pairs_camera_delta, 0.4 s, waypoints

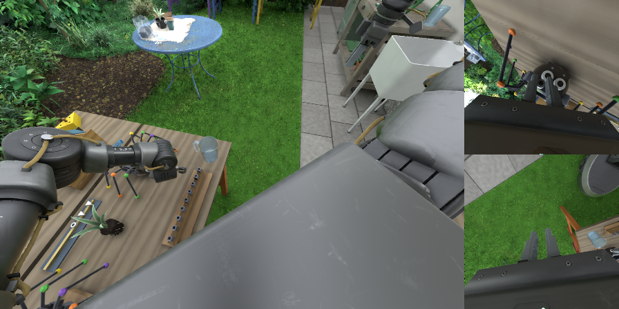R 428 -337 561, -12 48 87, -45 75 -48, 16. L -345 36 721, -51 -10 85, -40 91 -13, 17. Base. Camera 717, 0 -54 -84

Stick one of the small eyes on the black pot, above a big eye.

R: position x=-1 y=+0 z=-1 | L: position x=-2 y=+0 z=+1 rotation rx=+0.1 ry=+0.1 rz=+0.2 grip=-8 | base forward=+0 left=+0 turn_left=+0.0
